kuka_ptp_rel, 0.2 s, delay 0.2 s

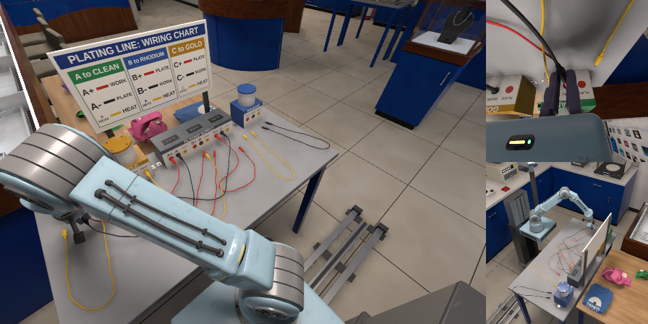R joints -38 46 -11 93 -4 32 11, 592 297 91, 26 4 -96, -16 99 0, 11. Torso joints 547. Base. Camera 0 132 715, 52 -45 -73, -65 -76 0

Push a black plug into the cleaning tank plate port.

PTP_REL {A1 0.20, A2 4.37, A3 -0.11, A4 -6.81, A5 -0.47, A6 3.17, A7 0.56}
GRIP(0.0)
